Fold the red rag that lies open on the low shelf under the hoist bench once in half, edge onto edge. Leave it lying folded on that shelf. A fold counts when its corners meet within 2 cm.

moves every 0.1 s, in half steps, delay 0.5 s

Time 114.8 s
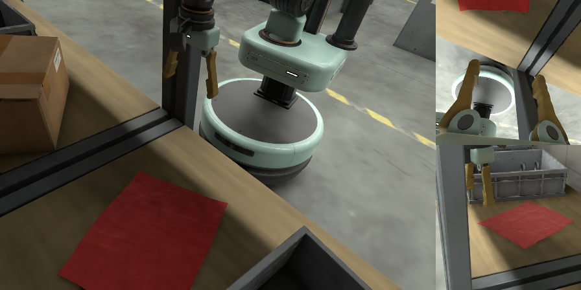C542 R495582383500600500416500554100e527499414

hold
R500504500
R500516500e500516500
R500530500e500532500
R500544500e500542500
R500552500e497546497
R500552500e497546497
R500546500e500544500
R500540500e500542502
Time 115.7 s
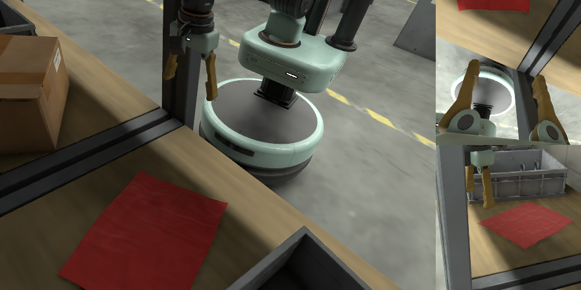C542 R495584383500600500416500554100e527500414

R500542500e500542500
R500540500e500542500
R500542500e500542500
R500540500e500542500
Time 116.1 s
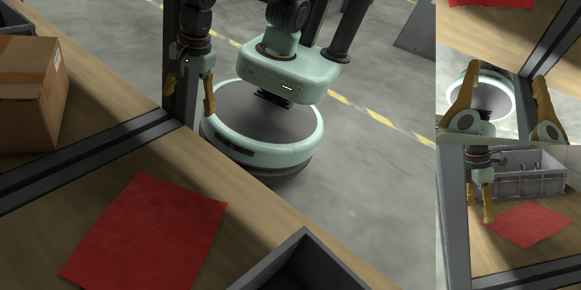C542 R495595383500600500416500554100e527509413

R500538500e500540502
R500530500e503538503
R500516500e503526503
hold
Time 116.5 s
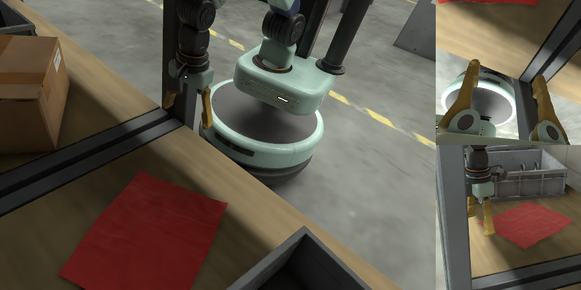C542 R495604383500600500416500554100e527518414

hold
hold
hold
R500502485500512500493
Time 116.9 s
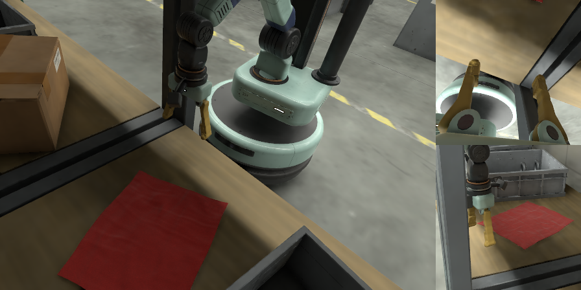C542 R495611383500600500416500554100e527526414

R499502473498526499484
R499502463498534499500
R498502461496536499475
R500506459496538499500
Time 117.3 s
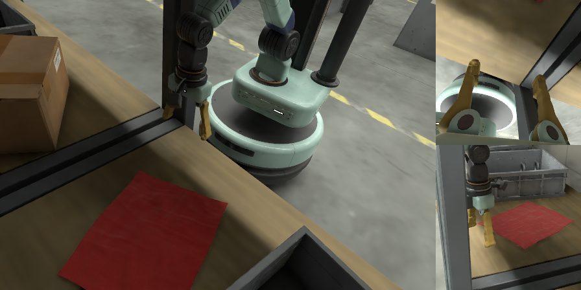C542 R495611383500600500416500554100e527528414

R500506461496538499472
R500506461496538499500
R498508461496538499491
R498510461496538499500
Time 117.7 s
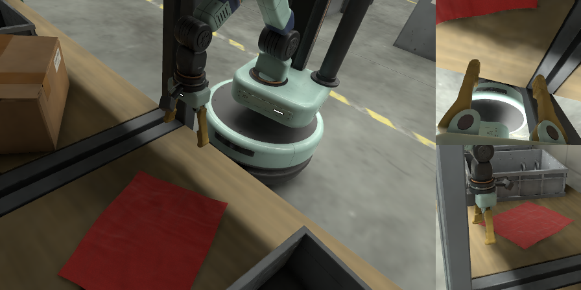C542 R495611377501600499427501569099e526530412

R498510461496538499491
R498510461496538499500
R501512463496538499491
R499514463496538499500
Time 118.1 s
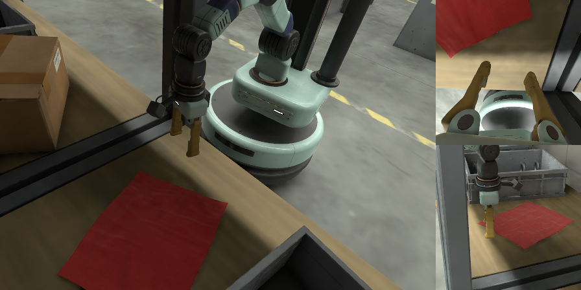C542 R495612369501600496449504586061e525533407

R499514463496538499491
R499514463496538499500
R499516465498538499500
R499522465498538499500
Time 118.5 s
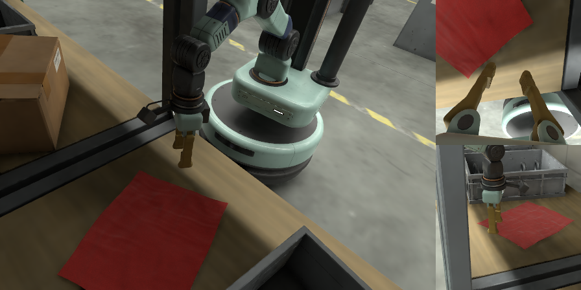C542 R495615360500600494475506597043e524538403

R499526465496538501500
R498528469496534501500
R498526476496528499497
R498516486498516499497
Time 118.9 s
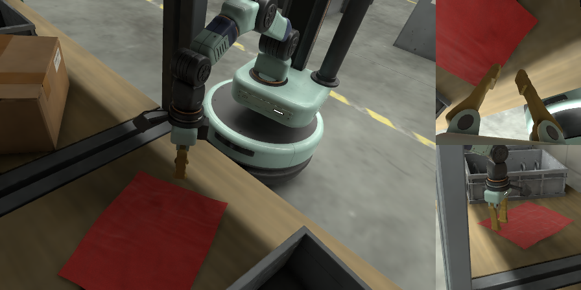C542 R495618353499600492503508600030e524544398

R499506494
hold
hold
hold
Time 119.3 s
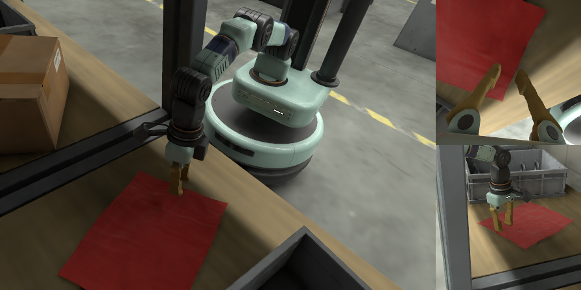C542 R495623346497600491528509596030e523552394

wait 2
R500502500
R500506498502502500500
R498508499
R498510499502502500500
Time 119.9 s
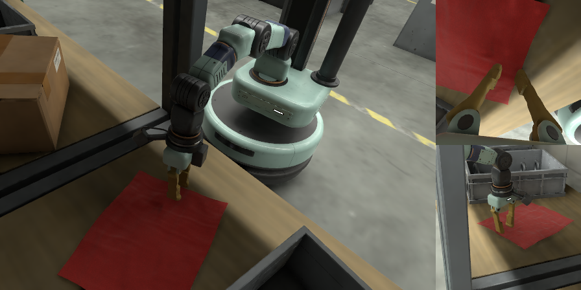C542 R495624345497599490532510594027e523555393

R498510499502500500500
R498510499502500500500
R498508500
R500510500
R500510500
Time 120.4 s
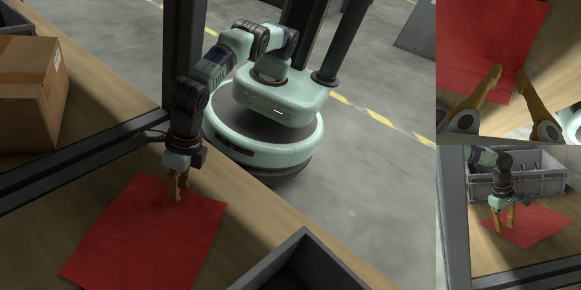C542 R495626345497600491533509594027e523557392

R500500500
hold
hold
hold
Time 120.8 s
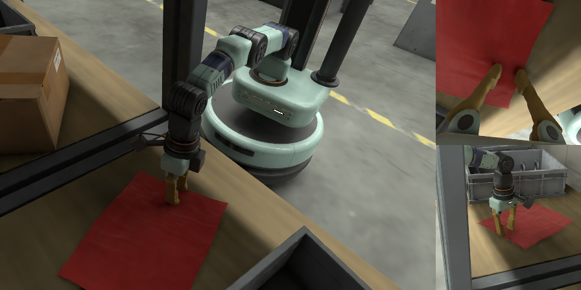C542 R494628345497600492533508594027e522560392

hold
hold
R500502500
R500504502
R502506508502500500500
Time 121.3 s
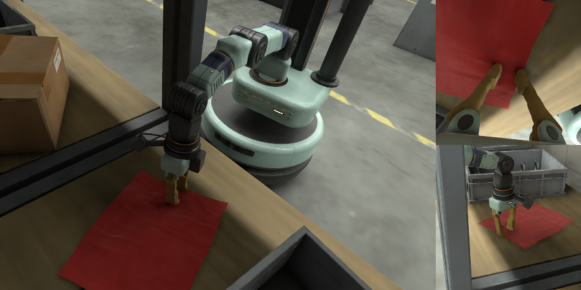C542 R494628345497600492533508594027e522560392

R506506515506500499500
R508506525507500496500
R512506532509500496500
R513506536510500498500
R513506534508500498500
R511506528
R508506523
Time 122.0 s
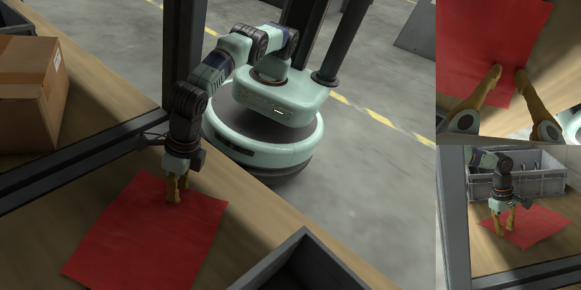C542 R495628346498600494533507594026e523559392

hold
R501506506
hold
hold
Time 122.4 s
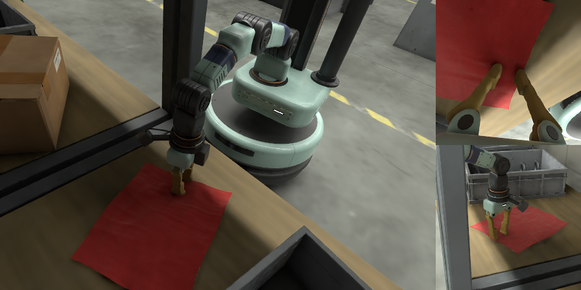C542 R497628352499600499533501594026e523553394

hold
hold
R502506501500500500490
R502506501500500500490
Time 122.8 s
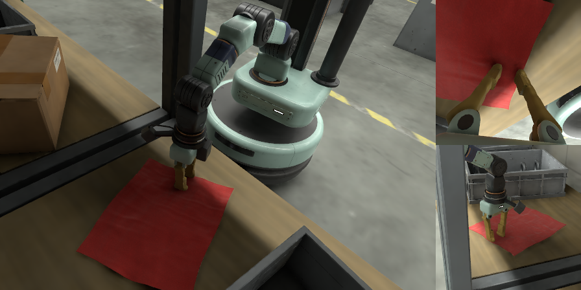C542 R498628355500600500534500594026e524550395

R500506502500500500490
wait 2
R502506500500500500490
R501506498500500500492
R500504498500500498495
hold
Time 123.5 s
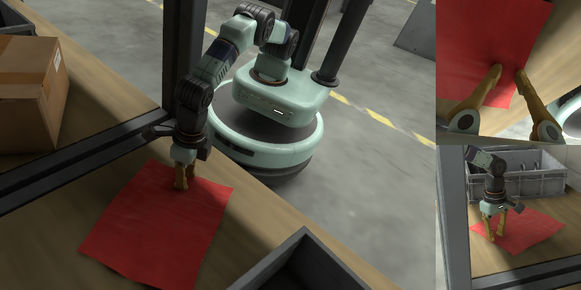C542 R498628355500600500533500594026e524549395

R500504500500500500500
hold
hold
hold
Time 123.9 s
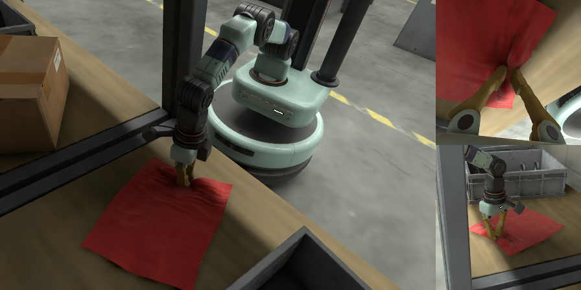C542 R498628356500600500534500594008e524550395

hold
hold
hold
hold
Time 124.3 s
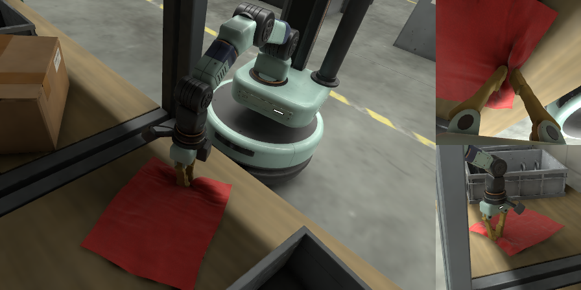C542 R498629355500600500533500594007e524550395

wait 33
R500502500498500500500
R500492500486500503500
R502478500475500508500
R503458505472500511500
R502444508474500511500
R502438508485500506495
R500438502
R497440488500500498500
R492446475
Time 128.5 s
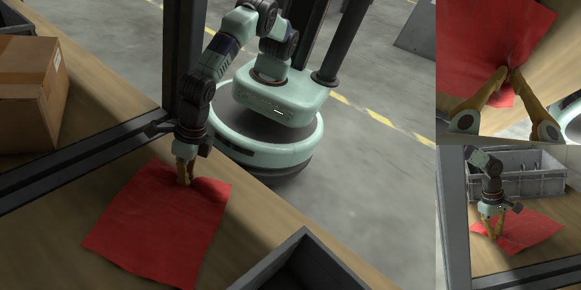C542 R498627355497600491533510594006e525543398

R487456464
R486468460
R491484473
hold
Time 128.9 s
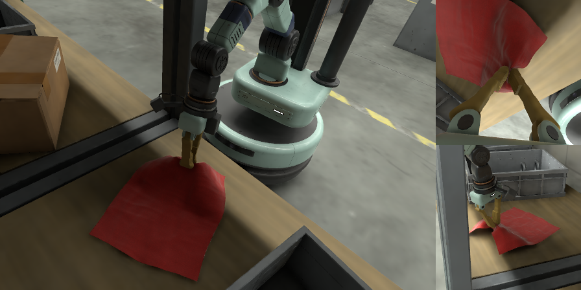C542 R498614357492597479533523592002e529532406

hold
hold
R498500500
hold
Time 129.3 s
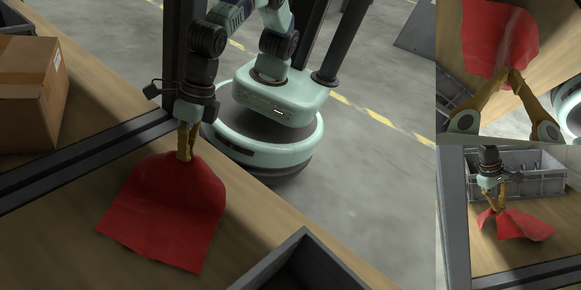C542 R496604350493598479533522592001e528535403

hold
hold
hold
hold
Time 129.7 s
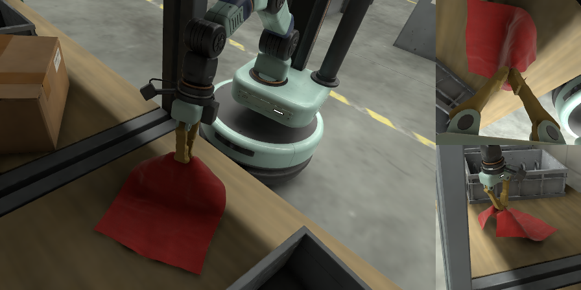C542 R496604349493597479533523592001e528536403

hold
hold
hold
hold
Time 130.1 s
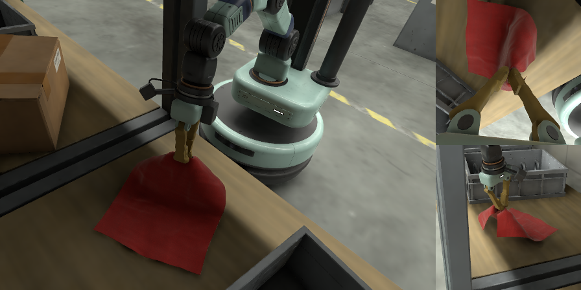C542 R496604349493597479533523592001e528536403

hold
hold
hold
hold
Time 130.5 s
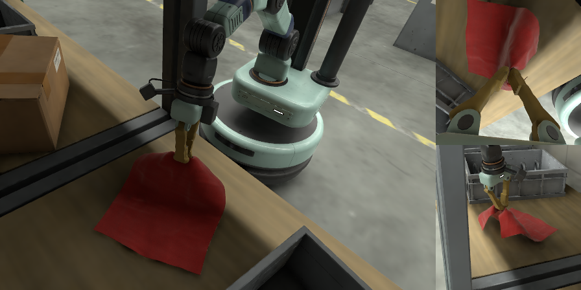C542 R496604349493597479533523592001e528536403

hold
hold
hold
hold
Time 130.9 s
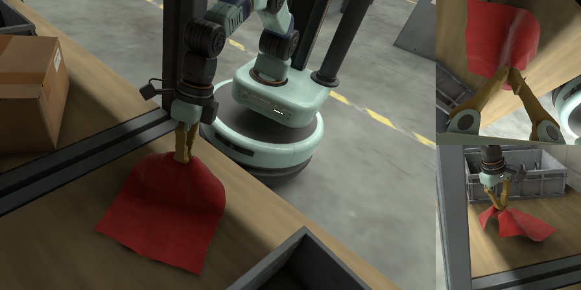C542 R496604349493597479533523592001e528536403

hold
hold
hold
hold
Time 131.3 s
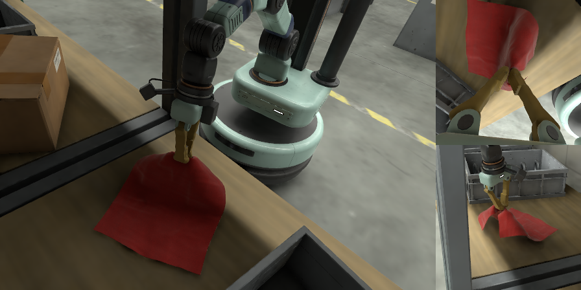C542 R496604349493597479533523592001e528536403

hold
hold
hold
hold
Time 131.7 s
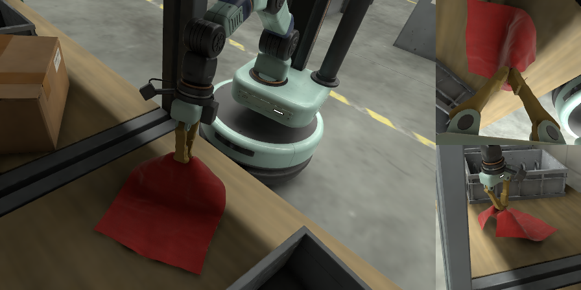C542 R496604349493597479533523592001e528536403

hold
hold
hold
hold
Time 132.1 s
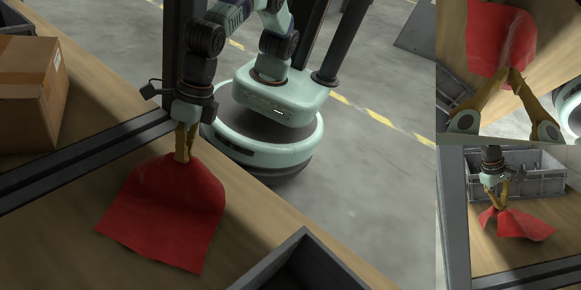C542 R496604349493597479533523592001e528536403

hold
R497500488493500504500
R495500474483502506500
R492502459473502509500
